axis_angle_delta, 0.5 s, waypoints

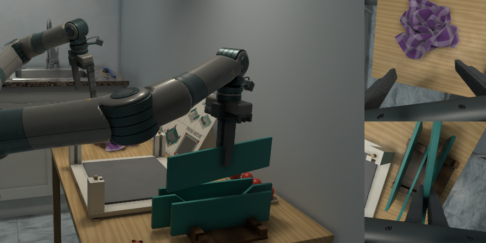R 708 -349 195, 0 0 -100, 27 -96 0, 10. L 478 434 238, 16 18 -97, 29 -95 -13, 128. Base. Camera 192 -1275 565, 38 89 -25, 93 -38 5

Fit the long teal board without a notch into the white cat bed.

right position: 0.5 17.4 0.2; rotation: 0.00 0.00 1.00 36.7; gripper: 0.0
left position: 0.0 0.0 0.0; rotation: -0.59 -0.80 -0.11 0.1
base: 0.0 0.0 0.0
